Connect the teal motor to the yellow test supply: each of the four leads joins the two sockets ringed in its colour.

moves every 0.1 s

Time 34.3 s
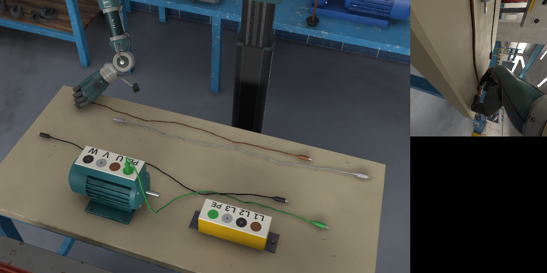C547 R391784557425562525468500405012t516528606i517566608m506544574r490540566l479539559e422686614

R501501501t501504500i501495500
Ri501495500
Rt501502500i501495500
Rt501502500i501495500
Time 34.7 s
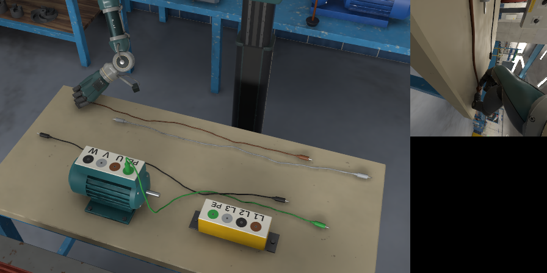C547 R391784557425562525468500405006t517532607i518561608m506544574r490540566l479539559e422686614

Rt501503500i501495500
Rt501503500i501495500
Rt500499499i500499499
Rt500501498i500497498m500500499r500500499l500500499
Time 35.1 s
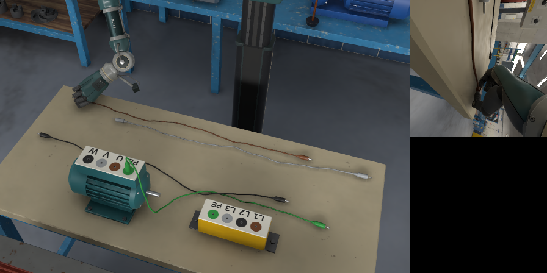C547 R391784557425562525468500405004t517532606i518559608m506544574r490540566l479539559e422686614

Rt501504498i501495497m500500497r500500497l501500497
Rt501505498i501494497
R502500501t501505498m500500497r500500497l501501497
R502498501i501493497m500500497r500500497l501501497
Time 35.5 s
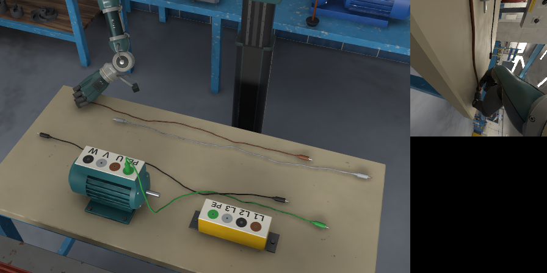C547 R391784557425562525468500405002t517534606i518559607m507544570r490540562l479539556e422686614

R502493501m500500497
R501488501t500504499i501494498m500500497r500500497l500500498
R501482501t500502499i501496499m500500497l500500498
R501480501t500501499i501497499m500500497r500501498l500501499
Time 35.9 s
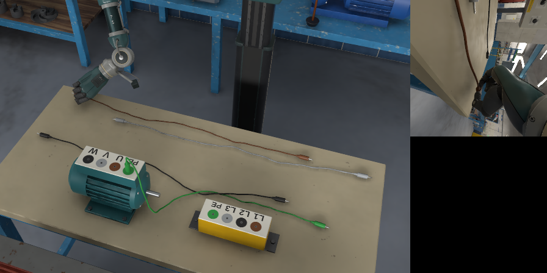C547 R391779557425562525468500405002t518534606i519558608m507544566r490540559l479540553e421683616

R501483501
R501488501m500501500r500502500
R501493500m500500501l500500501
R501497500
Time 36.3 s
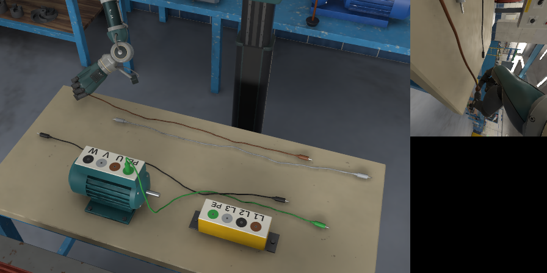C547 R391775557425562525469500405002t518534606i519558608m507544566r490542559l479541553e421679617

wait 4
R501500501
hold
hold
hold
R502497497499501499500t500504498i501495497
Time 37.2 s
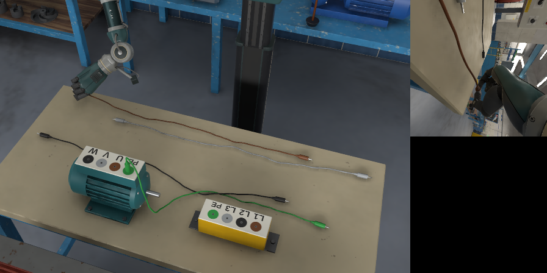C547 R391775557425562525468500405002t518534606i519558608m507544566r490542559l478541554e421679617

R504493493497502498500t500505498i501494497m500501499r499500499l500500499
R507487486494503496500t500506497i501493496m500501498r499500498l500501498
R510483481492504493500m500501498r500501498
R513478474490506491500m500500498r500501498
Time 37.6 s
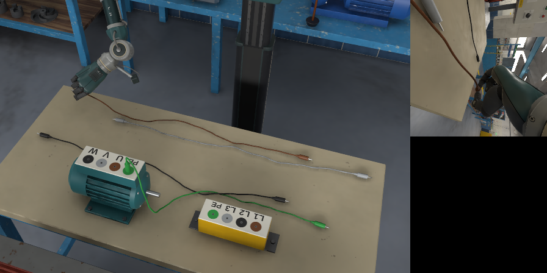C547 R394770550432570522463494407003t518534606i519558608m507545564r490543557l478542552e420677617

R515474469488508489500l500500499
R515471466487508488500
R515471466487508488500
R516471467487508488500
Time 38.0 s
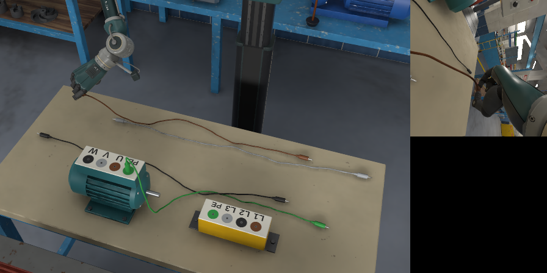C547 R400759535448584515451485414003t518534606i519558608m507545563r490543556l478541551e420676616

R517472467487508488500
R516472467487508488500
R516472467487508488500
R516472467487508488500
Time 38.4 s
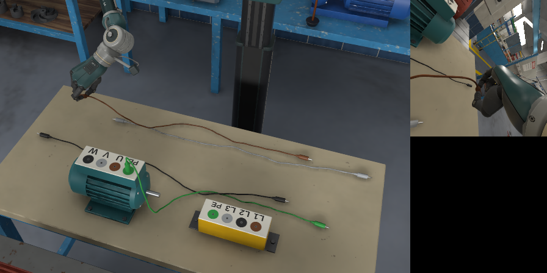C547 R407748521465593504438479425003t518534606i519558608m507545563r490543556l478541551e420677613

R516473467487508488500
R516473467487508489500
R516473467487508489500
R516473467487508488500e500505482
